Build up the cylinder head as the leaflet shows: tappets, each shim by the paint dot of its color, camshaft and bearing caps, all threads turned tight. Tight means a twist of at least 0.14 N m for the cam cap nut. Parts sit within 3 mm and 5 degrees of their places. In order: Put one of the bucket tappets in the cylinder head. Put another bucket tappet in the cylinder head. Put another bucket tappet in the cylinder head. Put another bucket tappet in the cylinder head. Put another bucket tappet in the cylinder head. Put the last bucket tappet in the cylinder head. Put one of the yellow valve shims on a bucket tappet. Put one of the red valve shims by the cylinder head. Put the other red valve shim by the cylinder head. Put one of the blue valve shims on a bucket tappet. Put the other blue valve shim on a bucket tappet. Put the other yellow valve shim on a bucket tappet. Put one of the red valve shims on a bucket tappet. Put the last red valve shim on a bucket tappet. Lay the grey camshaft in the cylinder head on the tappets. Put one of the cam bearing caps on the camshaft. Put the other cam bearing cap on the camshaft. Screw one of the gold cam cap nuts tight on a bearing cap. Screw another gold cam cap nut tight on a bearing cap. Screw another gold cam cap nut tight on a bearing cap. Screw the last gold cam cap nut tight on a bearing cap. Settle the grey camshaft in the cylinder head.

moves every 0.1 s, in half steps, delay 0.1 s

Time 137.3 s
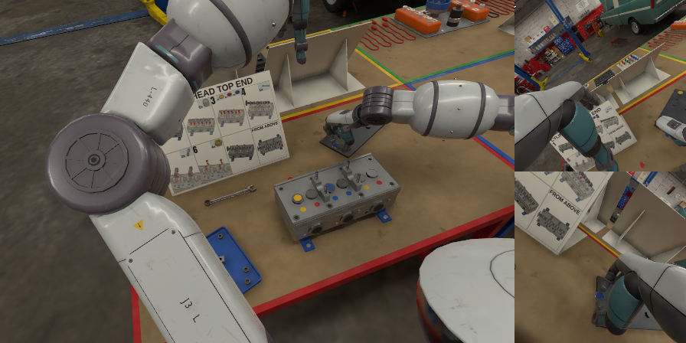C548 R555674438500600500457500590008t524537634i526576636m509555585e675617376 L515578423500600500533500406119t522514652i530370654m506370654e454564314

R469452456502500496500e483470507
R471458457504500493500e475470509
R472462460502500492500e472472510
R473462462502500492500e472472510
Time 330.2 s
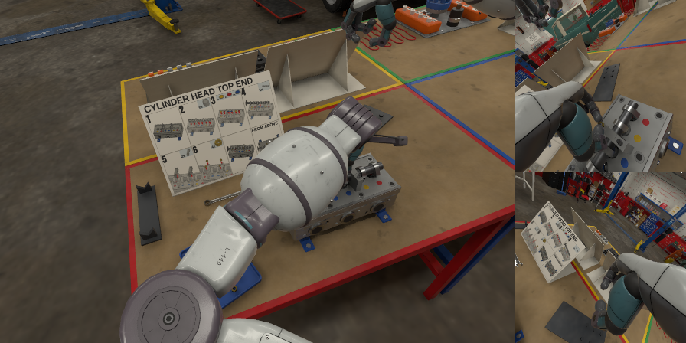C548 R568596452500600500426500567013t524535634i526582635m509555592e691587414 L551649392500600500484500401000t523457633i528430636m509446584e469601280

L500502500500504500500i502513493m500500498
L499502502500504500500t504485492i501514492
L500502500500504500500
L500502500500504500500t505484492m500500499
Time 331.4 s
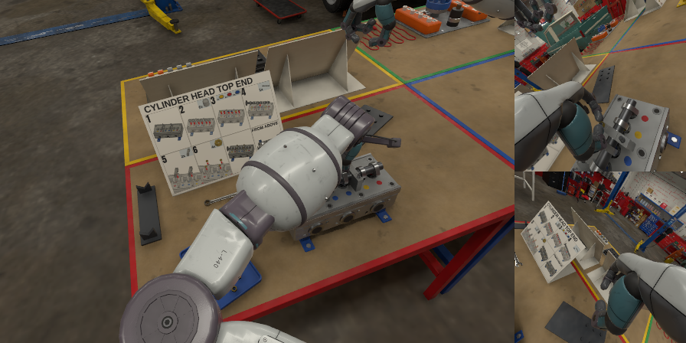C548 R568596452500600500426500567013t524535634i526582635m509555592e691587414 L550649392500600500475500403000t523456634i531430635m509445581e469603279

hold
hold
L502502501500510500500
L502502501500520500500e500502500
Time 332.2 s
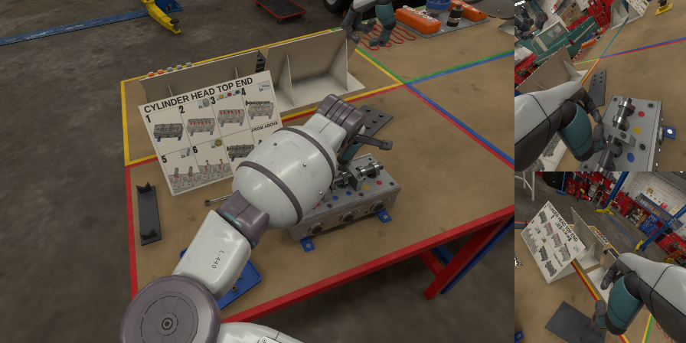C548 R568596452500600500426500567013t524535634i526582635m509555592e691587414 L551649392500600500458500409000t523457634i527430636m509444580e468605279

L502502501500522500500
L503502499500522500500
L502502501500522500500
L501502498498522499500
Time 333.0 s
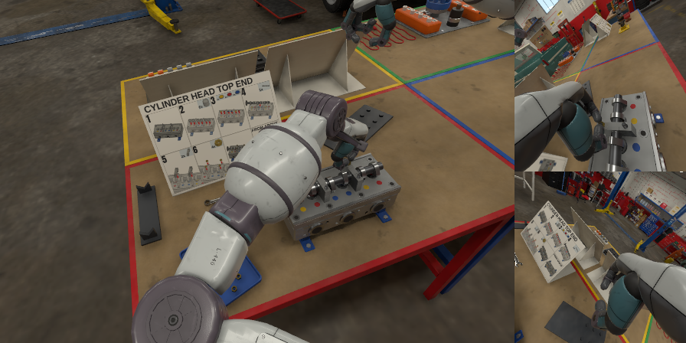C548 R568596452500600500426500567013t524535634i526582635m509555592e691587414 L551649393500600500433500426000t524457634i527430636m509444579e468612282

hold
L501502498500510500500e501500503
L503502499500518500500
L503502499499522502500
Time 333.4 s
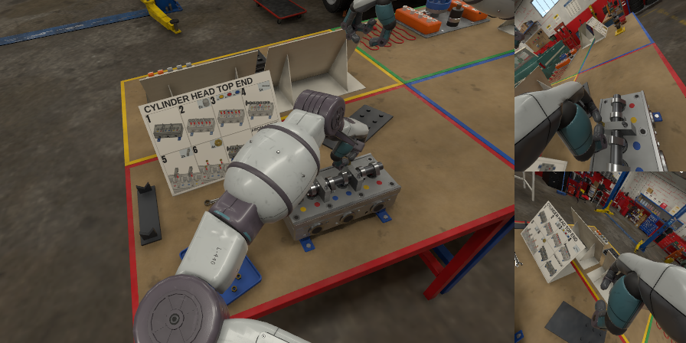C548 R568596452500600500426500567013t524535634i526582635m509555592e691587414 L551649393500600500428500431000t524457634i527430636m509444579e469613284

L503504499499522502500
L501502498500522500500
L501502498500522500500
L501502498500522500500
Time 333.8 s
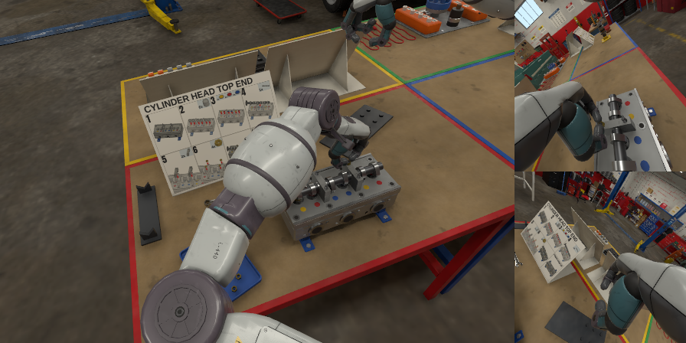C548 R568596452500600500426500567013t524535634i526582635m509555592e691587414 L551649393500600500419500442000t524457634i527430636m509444579e470615286

L501502498500522500500
L501504498500522500500e508504518
L501502498499522502500
L501502498499522502500
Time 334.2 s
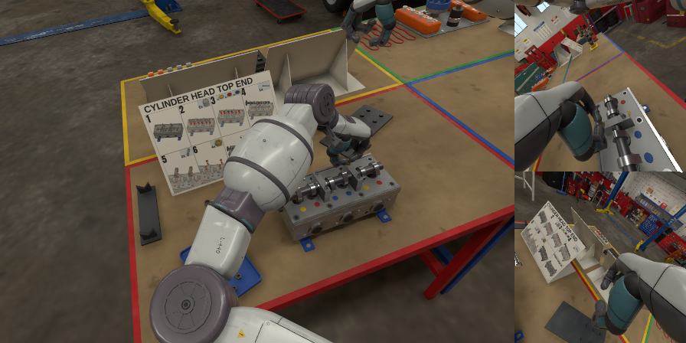C548 R568596452500600500426500567013t524535634i526582635m509555592e691587414 L552649393500600500409500458000t524457634i527430636m509444579e471617291

L501502498500520500500
L499502497500514500500
hold
hold
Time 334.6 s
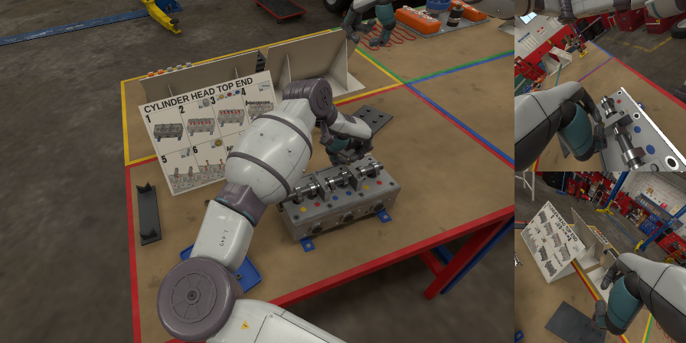C548 R568596452500600500426500567013t524535634i526582635m509555592e691587414 L552649393500600500405500469000t524457634i527430636m509444579e472619293

hold
L501502498500508500500
L501502498500518500500
L501502498500522500500
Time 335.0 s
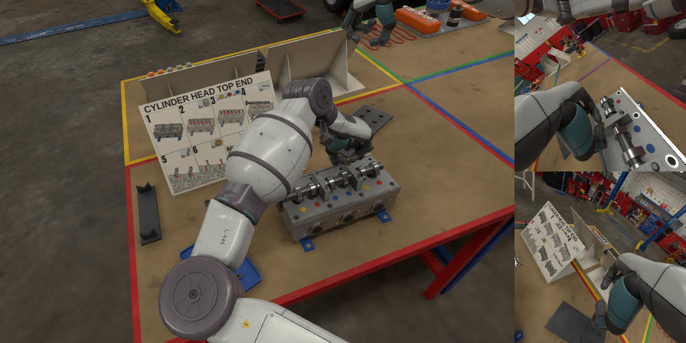C548 R568596452500600500426500567013t524535634i526582635m509555592e691587414 L552649393500600500404500472000t524457634i527430636m509444579e473619294

L501502498499522502500
L499502497499522502500e510500519
L499502497500522500500
L499502497500522500500
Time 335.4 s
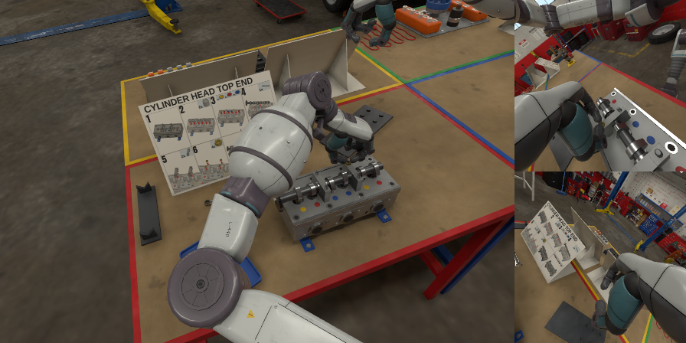C548 R568596452500600500426500567013t524535634i526582635m509555592e691587414 L552649393500600500401500488000t524457634i527430636m509444579e475620298

L499502497499522502500
L499502497499522502500
L499502497500522500500t506479487
L499502497500522500500e511498517
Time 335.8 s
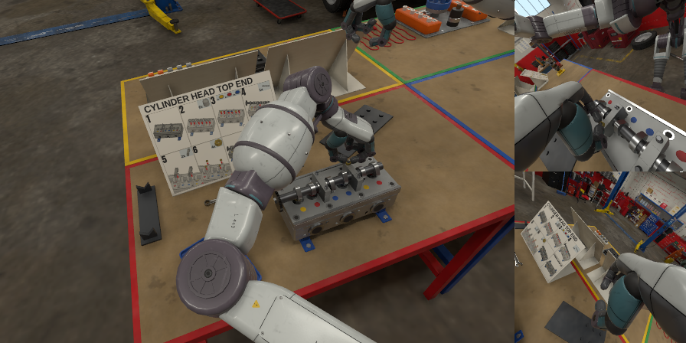C548 R568596452500600500426500567013t524535634i526582635m509555592e691587414 L552649393500600500400500505000t524457634i527430636m509444579e477622302

L499502497499520502500
L499502497499512502500
hold
L497502496500502500500
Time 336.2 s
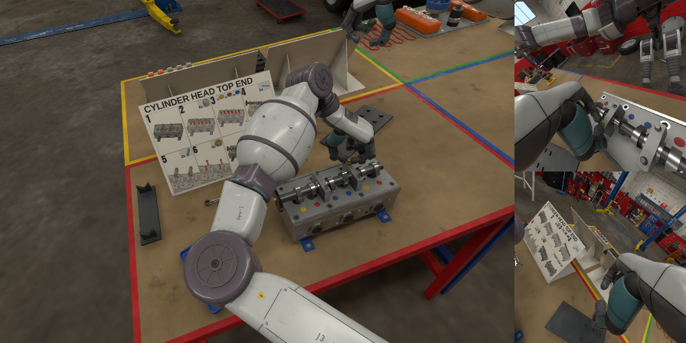C548 R568596452500600500426500567013t524535634i526582635m509555592e691587414 L553649393500600500402500518000t524457634i527430636m509444579e480621306

hold
hold
L496502498500498500500t505484491i503513494
L496502498500494500500t502494497i501505498
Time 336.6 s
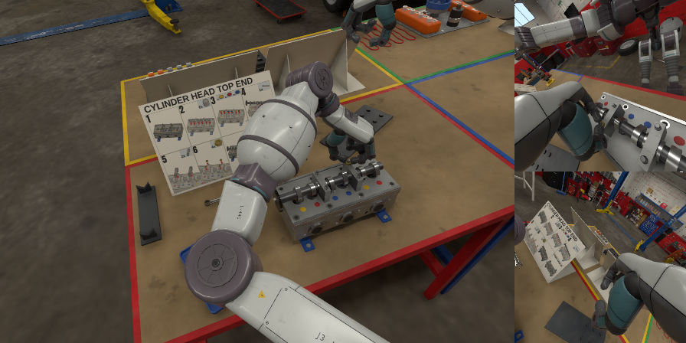C548 R568596452500600500426500567013t524535634i526582635m509555592e691587414 L553649393500600500402500519000t524457634i527430636m509444579e480622306

Lt500501500i499500500
L495500497500494500500i499499500
L496500498500486500500t500502500i499499500
L496498498499478502500i500499500
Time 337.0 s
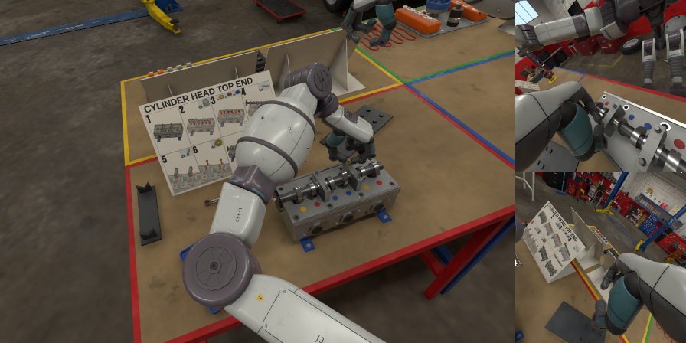C548 R568596452500600500426500567013t524535634i526582635m509555592e691587414 L552648393500600500401500514000t524457634i527429636m509444579e479622305

L497498501500470500500t500504500i499497499
L497500501502466501500t500505500i499493499m500501504e482490470
L497504501502466501500t500503500i499494500m500502508
L496504498501468498500t500501500m500502509
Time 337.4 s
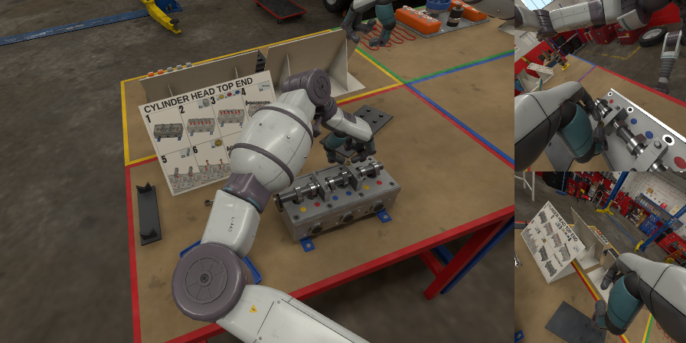C548 R568596452500600500425500567013t524535634i526582635m509555592e691587414 L552649393499600500401499488008t524462634i526423635m509445583e475620298

L482504495501478498500t500499500i500500499m500501509
L471500491i500501500e486496472
L484500480m500499504
L504502472i501506499
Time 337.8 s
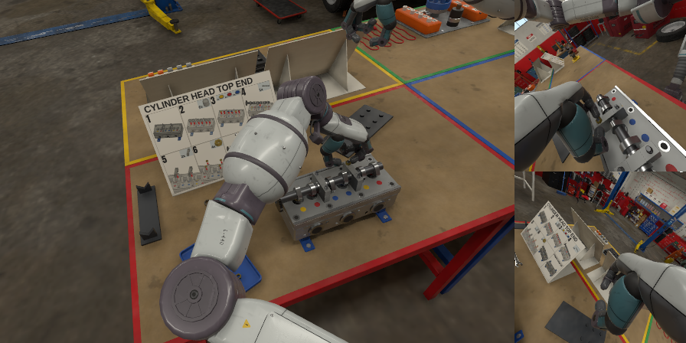C548 R569596452500600500426500567013t524535634i526582635m509555592e691587414 L549649391500600500402500478010t524461634i525416637m509446591e473620294

L526504482i501508497
L539502503i501506498
L533500523i500501500
L514500537i500499500e517492532
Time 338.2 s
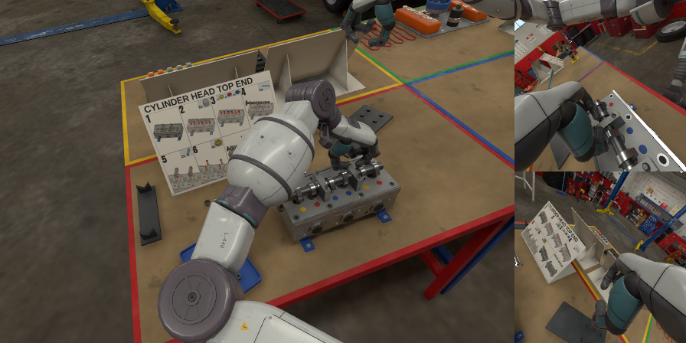C548 R568596451500600500425500567013t524535634i526582635m509555592e691587414 L554649389500600500402500478006t524461634i527425635m509445592e472620293

L496500541e516492529
L483502541t494495498i500499500e513500523
L469504524t494493497e503504506
L457504500e491504484
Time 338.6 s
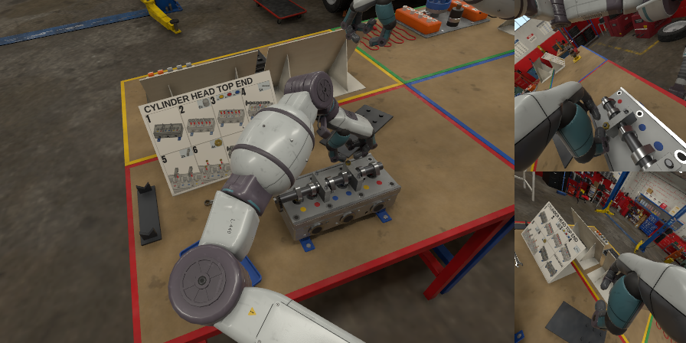C548 R568596452500600500426500567013t524535634i526582635m509555592e691587414 L553649397500600500402500479007t524461634i526423635m509445592e475619299

L468498476t501500500e484502471
L489498462e483500468
L506498460
L520504454
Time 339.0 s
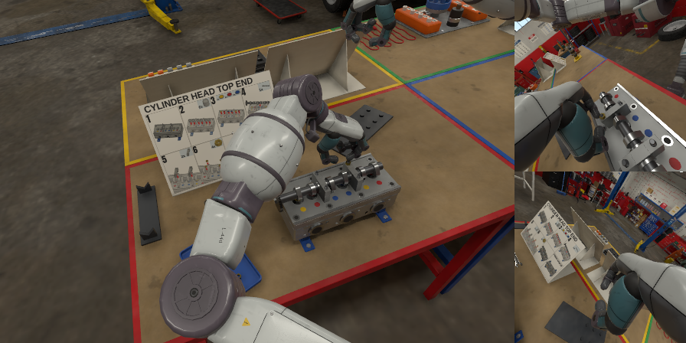C548 R568596452500600500426500567013t524535634i526582635m509555592e691587414 L547649394500600501403501477009t524460633i525416637m509445592e473620294

L532504470i502508497
L539502496i501507498
L531502523i500501500
L513502539e517494532
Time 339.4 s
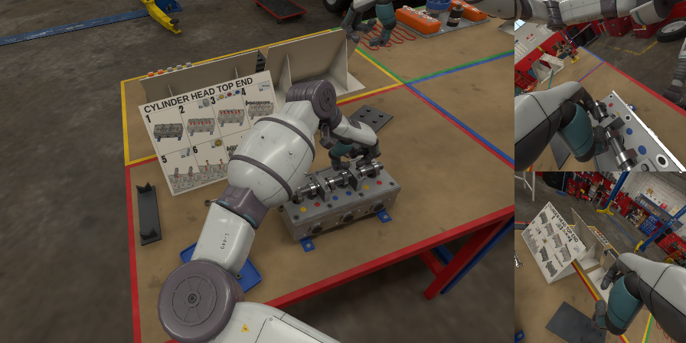C548 R568595451500600500425500567013t524535634i526582635m509555592e691587414 L554649389500600500402500478006t524461633i527424635m509445592e472620293

L496502541e516494529
L484504539i500499500e513498523
L464504528t488497499
L450506516t484499499
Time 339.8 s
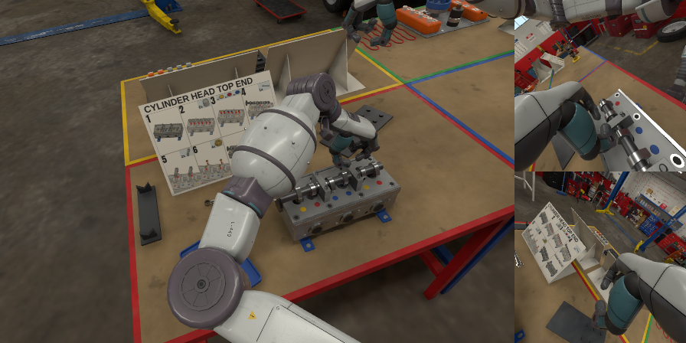C548 R568595450500600501425499567013t524535634i526582635m509555592e691587414 L554649394500600500402500478006t538461634i526423635m509445592e475619298

L461506497t486499498
L487502470t498500499
L505496457t502501500
L521498452e488494475
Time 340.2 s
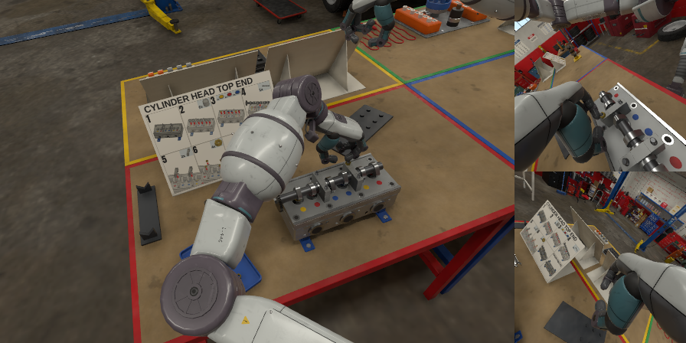C548 R568596453500600500426500567013t524535634i526582635m509555592e691587414 L547649394500600501403500477007t523460633i526420637m509445592e472621293

L544500456i501504499
L564500462i501503499
L559498475i500500499
L518494517i500501499
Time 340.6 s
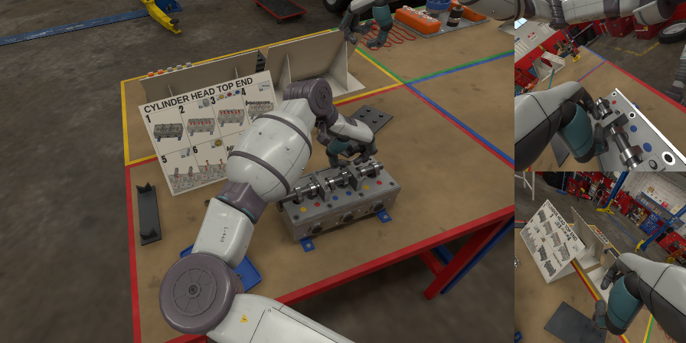C548 R568596452500600500425500567013t524535634i526582635m509555592e691587415 L554650390500600499403500477010t524464634i527423636m509445592e473620294

L496502541t500497499i500499500
L482508547e513496523
L465508531t494497499e503496506
L452506513t487498499e491502484
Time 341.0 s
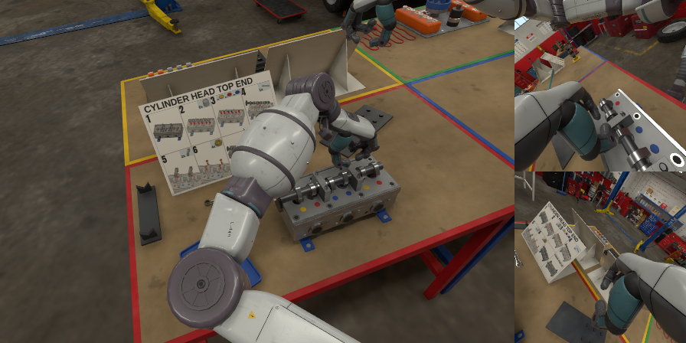C548 R568595451500600500425500567013t524535634i526582635m509555592e691587414 L551649395500600500402500478007t530461634i527423635m509445592e475619297

L466504486t492499499
L489498467t497500500
L506496455
L524500447i501505498
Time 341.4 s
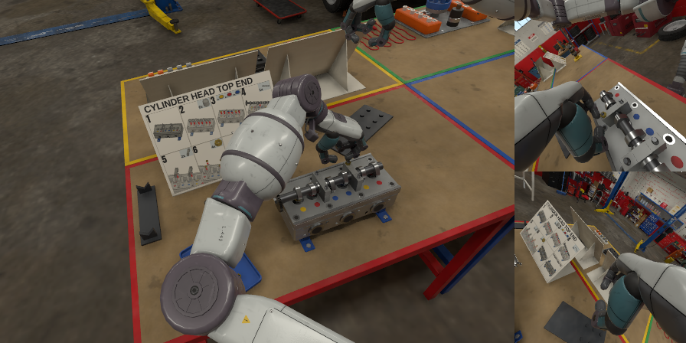C548 R568596453500600500426500567013t524535634i526582635m509555592e691587414 L546649395500600501403500477008t524460633i525418637m509445592e473620294

L547500450i501507497
L503490486502500501500t500501500 B500500500
L499488481
Li500501499
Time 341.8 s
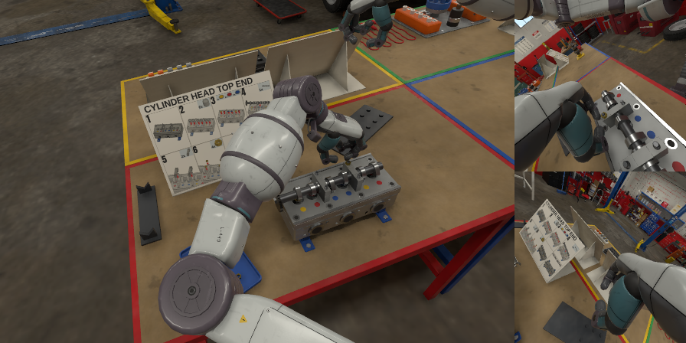C548 R568597453500600500426500567013t524535634i526582635m509555592e691588415 L546649395500600501404501473006t524461633i526424635m509445592e472620294

Li500498500
hold
L504500493500502500500i500497501
L502494492i499497502
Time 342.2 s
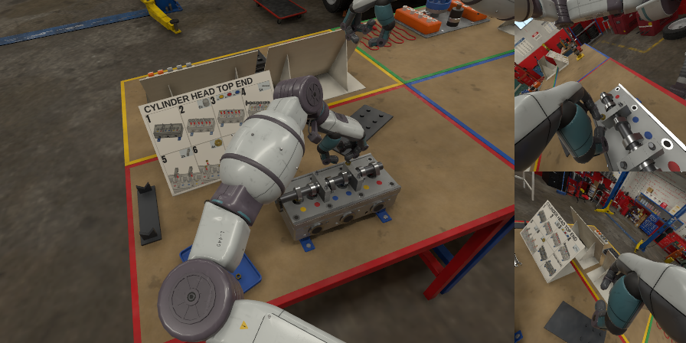C548 R568596453500600500426500567013t524535634i526582635m509555592e691588414 L547648394500600501403501474006t524461633i527424634m509445592e472621293

L501488494i499497502e499488497
L503484495
L505480496i500498500
L501482498i500500499
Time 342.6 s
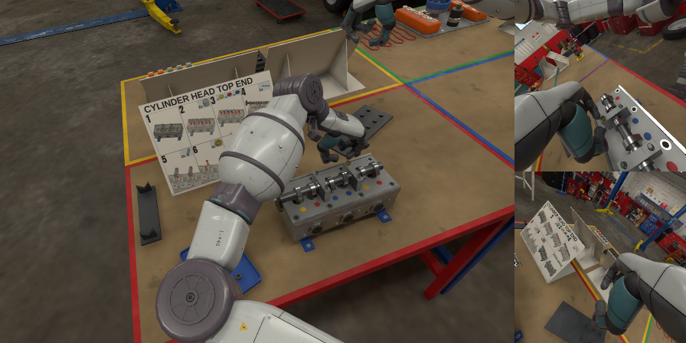C548 R568596452500600500426500567013t524535634i526582635m509555592e691588415 L547646393500600502403501475008t524461633i526421636m509445592e472619293

L499484502
L499490502i500501500
L500496500
hold
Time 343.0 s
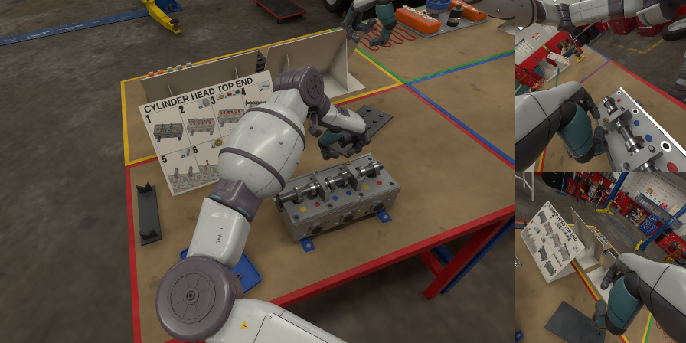C548 R568596452500600500426500567013t524535634i526582635m509555592e691588415 L547643393500600502403501475008t524461633i526421635m509445592e472618293

hold
L500500500500486500500
L502502501500470500500
L503502499500464500500e488482471
L504502497500464500500
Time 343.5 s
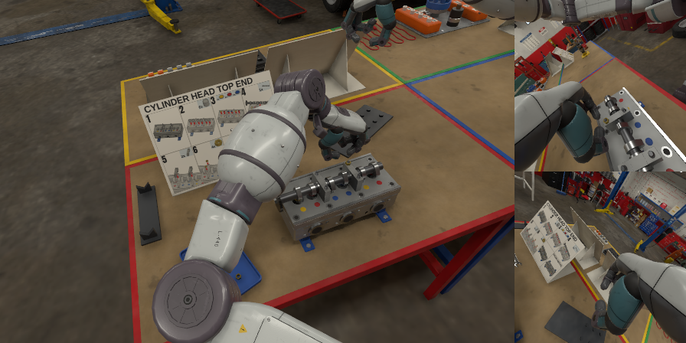C548 R568596452500600500426500567013t524535634i526582635m509555592e691588415 L547643393500600501407500464008t524461633i526421635m509445592e471617291

L502502496500464500500
L504502497501464498500
L503502499501466498500e492476473
L503504499500466500500
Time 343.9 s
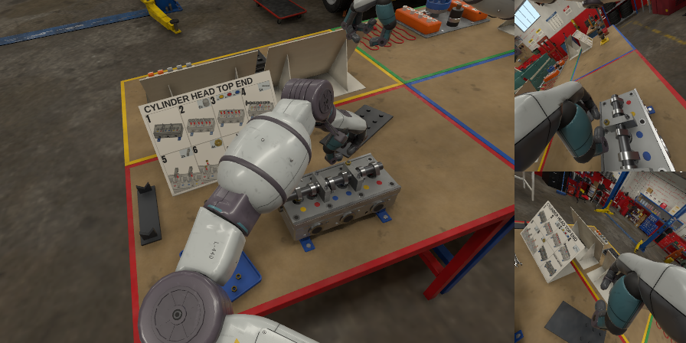C548 R569596452500600500426500567013t524535634i526582635m509555592e691587415 L548643393500600501420500440008t524461633i526421635m509445592e469613285

L503502499500464500500
L504502497500464500500
L504502497502466501500
L503502499502466501500
